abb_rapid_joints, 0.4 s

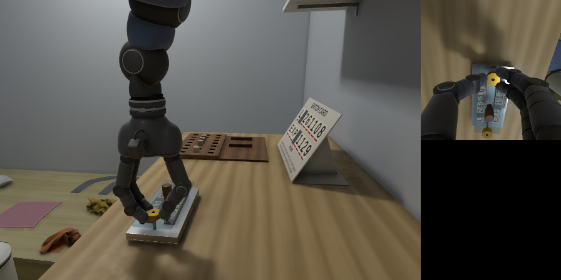R joints 84 126 -123 129 -57 -20 -8, 118 -660 864, 0 0 -100, -6 100 0, 15, tips 0 -18 176, 15 19 178, -15 21 178. Torso joints 836. Base. Camera -298 -848 1122, 94 19 -27, 19 -98 -1
MoveAbsJ [83.9,126.4,-123.3,129.2,-56.7,-20.1,-7.9], vmax, fine, tool0;
g_MoveTo 15.1;
Set_thumb [0.0,-18.0,176.4];
Set_index [15.2,18.7,177.6];
Set_middle [-15.2,20.5,177.7];
Set_torso [836.3];
Set_base [0.0,0.0,0.0];

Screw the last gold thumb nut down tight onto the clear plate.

MoveAbsJ [87.3,127.6,-124.5,129.1,-59.4,-20.9,37.9], vmax, fine, tool0;
g_MoveTo 0.6;
Set_thumb [0.0,-9.7,173.4];
Set_index [15.2,12.7,175.6];
Set_middle [-15.2,14.6,175.9];
Set_torso [838.3];
